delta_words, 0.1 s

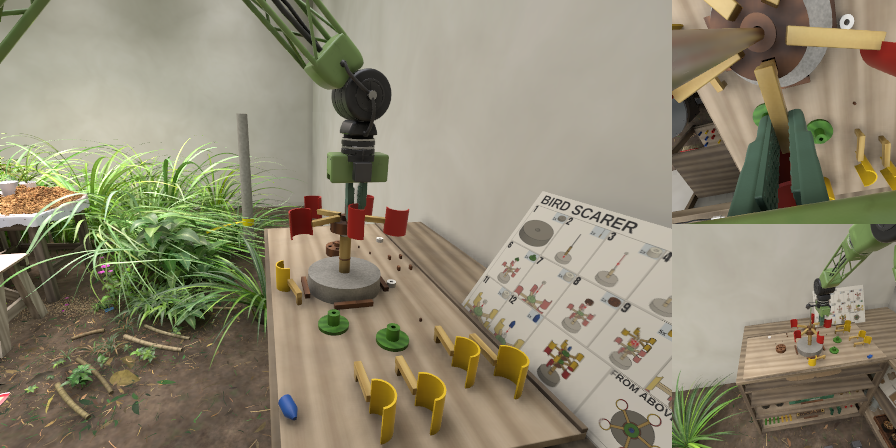R 43 217 658, 0 100 0, 98 0 21, 11. Base. Camera 413, 1 32 95, 100 -3 0

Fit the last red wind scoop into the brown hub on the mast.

R right 1 down 12 near 1 close 11 B500500500
